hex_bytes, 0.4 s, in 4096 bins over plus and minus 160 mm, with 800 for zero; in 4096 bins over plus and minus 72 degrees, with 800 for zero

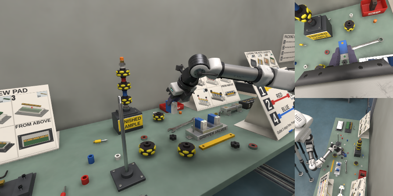R 100 223 689, -33 75 57, 86 0 50, 23. Base. Camera 1238, -1 28 96, 100 5 0

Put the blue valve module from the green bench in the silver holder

657C2B6B17F0804816FE6800800800
